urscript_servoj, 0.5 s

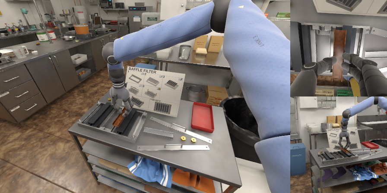R joints 114 15 -115 104 -67 18 -65, 725 33 117, 0 0 -100, -47 -88 0, 13, tips 0 -16 177, 15 20 178, -15 20 178. Torso joints 651. Head -9 35. Camera 144 -16 633, 80 -12 -58, -15 -99 0
servoj([1.9984, 0.2660, -2.0113, 1.8079, -1.1611, 0.3211, -1.1349])
rq_move(233)
set_thumb([0.000, -0.016, 0.177])
set_index([0.015, 0.020, 0.178])
set_middle([-0.015, 0.020, 0.178])
set_torso([0.651])
set_head([-0.1538, 0.6174])

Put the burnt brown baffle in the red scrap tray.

servoj([2.0269, 0.4091, -2.0278, 1.9801, -1.1664, 0.2792, -1.1218])
rq_move(255)
set_thumb([0.000, -0.002, 0.171])
set_index([0.015, 0.010, 0.175])
set_middle([-0.015, 0.010, 0.174])
